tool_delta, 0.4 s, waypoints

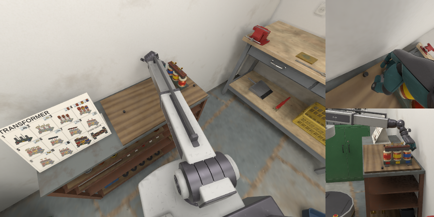R -35 758 892, 1 100 0, 48 0 88, 11, tips 17 27 104, 17 69 105, 6 36 87, -8 32 78, -18 32 70. Base. Camera 837, 0 82 57, 100 0 0

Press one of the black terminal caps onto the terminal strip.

R501502534500501500501t500500500i500500500m499500500r500500500l500500500 B500500500
